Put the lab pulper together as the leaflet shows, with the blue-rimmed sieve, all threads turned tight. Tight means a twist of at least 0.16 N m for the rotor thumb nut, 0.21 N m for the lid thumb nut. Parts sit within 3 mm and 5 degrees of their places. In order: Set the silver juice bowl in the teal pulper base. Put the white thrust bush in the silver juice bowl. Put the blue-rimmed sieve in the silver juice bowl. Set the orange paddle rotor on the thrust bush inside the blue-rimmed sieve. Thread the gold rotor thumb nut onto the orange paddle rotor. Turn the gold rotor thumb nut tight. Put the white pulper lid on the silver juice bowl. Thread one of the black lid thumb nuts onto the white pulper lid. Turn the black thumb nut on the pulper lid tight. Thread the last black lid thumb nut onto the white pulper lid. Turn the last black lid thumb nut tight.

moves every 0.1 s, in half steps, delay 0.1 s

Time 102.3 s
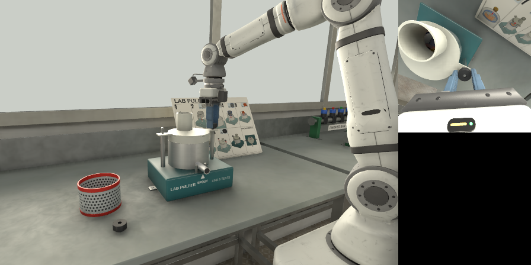C512 R514535442500600500548500588030e583455383

R500502500500498500508
hold
hold
R502500499498492501500
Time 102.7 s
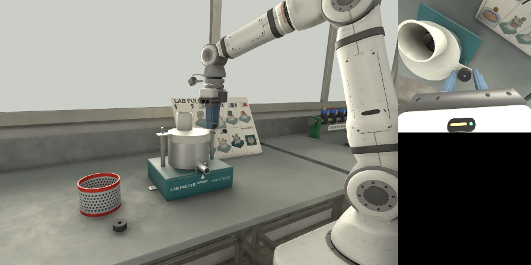C512 R514535442500600500548500588038e583455383

R500500500498454501500
R500500500500412500500
R500500500501394502500
R502498499501390502500
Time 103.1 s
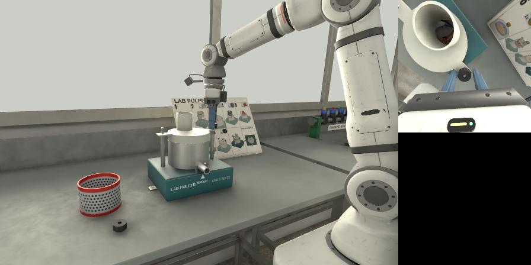C512 R515535442500600499506501600038e583455384

R502498499500390500500
R500500500500390500500
R498500501501390502500
R500500500501390502500
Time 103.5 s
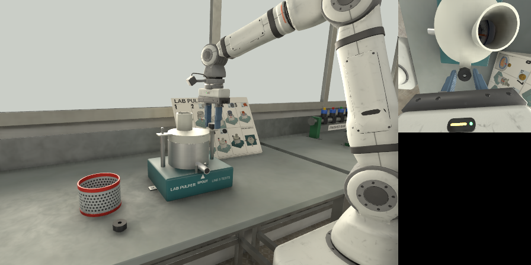C512 R515535442500600499430500572038e583455383

R502498499500390500500
R500498500500390500500
R500500500500390500500
R500500500500390500500
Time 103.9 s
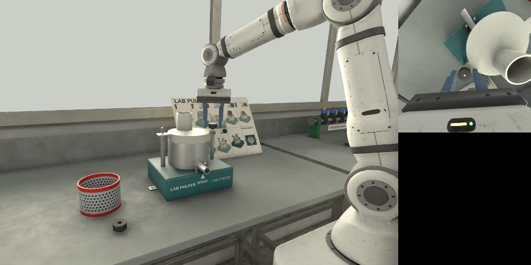C512 R515535442499600500400499497038e583455383

R500500500500390500500
R500500500500392500500
R500500500500392500500
R500500500498390501500
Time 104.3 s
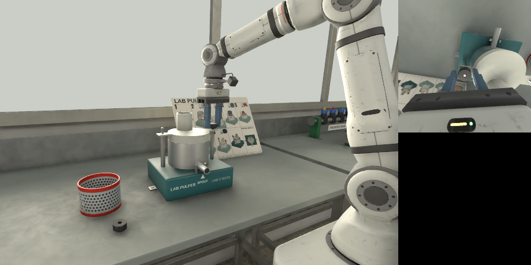C512 R515535442500600500434500425038e583455383

R500498500498390501500
R500498500501390502500
R500500500501390502500
R502500499500390500500
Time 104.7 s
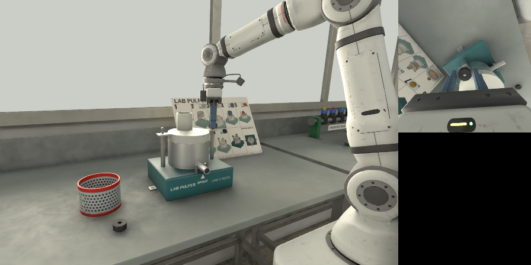C512 R515535442499600499510499401038e583455384

R500500500500390500500
R500500500501390502500
R500500500501390502500
R500498500500398500500
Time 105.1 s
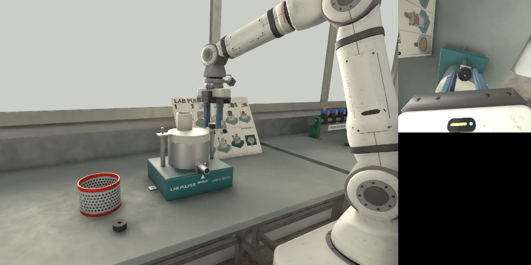C512 R515535442500600499580500440038e583455383

R500498500500436500500
hold
R502500499500496500500
hold
